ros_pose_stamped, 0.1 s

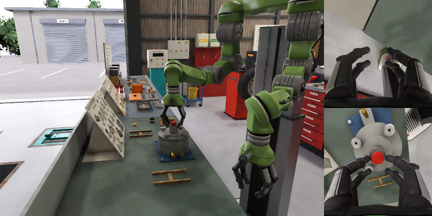R 504 -111 159, 0 0 -100, -78 63 0, 34, tips 18 -25 147, 18 25 147, -18 25 146, -18 -25 147. L 514 354 100, -1 0 -100, 18 -98 0, 37, tips 19 27 146, 18 -26 147, -18 -26 147, -18 27 146. Base. Camera 1040 719 519, -48 -83 -28, -87 50 -1
right_pose: {position: {x: 0.5036, y: -0.1113, z: 0.1587}, orientation: {x: 0.431, y: -0.902, z: -0.001, w: 0.002}}
right_gripper: {position: 0.0340}
right_thumb: {thumb_x: 0.0179, thumb_y: -0.0249, thumb_z: 0.1467}
right_index: {index_x: 0.0184, index_y: 0.0251, index_z: 0.1466}
right_middle: {middle_x: -0.0184, middle_y: 0.0246, middle_z: 0.1464}
right_ring: {ring_x: -0.0184, ring_y: -0.0247, ring_z: 0.1466}
left_pose: {position: {x: 0.5141, y: 0.3545, z: 0.0996}, orientation: {x: 0.996, y: 0.089, z: -0.003, w: 0.001}}
left_gripper: {position: 0.0372}
left_thumb: {thumb_x: 0.0186, thumb_y: 0.0270, thumb_z: 0.1464}
left_index: {index_x: 0.0184, index_y: -0.0263, index_z: 0.1467}
left_middle: {middle_x: -0.0184, middle_y: -0.0265, middle_z: 0.1465}
left_ring: {ring_x: -0.0184, ring_y: 0.0267, ring_z: 0.1463}
base: {forward: 0.0000, left: 0.0000, turn_left: 0.000}

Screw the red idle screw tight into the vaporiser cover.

right_pose: {position: {x: 0.4957, y: -0.1077, z: 0.1592}, orientation: {x: 0.641, y: -0.767, z: 0.000, w: 0.002}}
right_gripper: {position: 0.0338}
right_thumb: {thumb_x: 0.0179, thumb_y: -0.0247, thumb_z: 0.1467}
right_index: {index_x: 0.0184, index_y: 0.0249, index_z: 0.1466}
right_middle: {middle_x: -0.0184, middle_y: 0.0245, middle_z: 0.1465}
right_ring: {ring_x: -0.0184, ring_y: -0.0241, ring_z: 0.1466}
left_pose: {position: {x: 0.5141, y: 0.3542, z: 0.0998}, orientation: {x: 0.996, y: 0.089, z: -0.003, w: 0.001}}
left_gripper: {position: 0.0375}
left_thumb: {thumb_x: 0.0187, thumb_y: 0.0268, thumb_z: 0.1464}
left_index: {index_x: 0.0184, index_y: -0.0269, index_z: 0.1465}
left_middle: {middle_x: -0.0184, middle_y: -0.0266, middle_z: 0.1465}
left_ring: {ring_x: -0.0184, ring_y: 0.0268, ring_z: 0.1462}
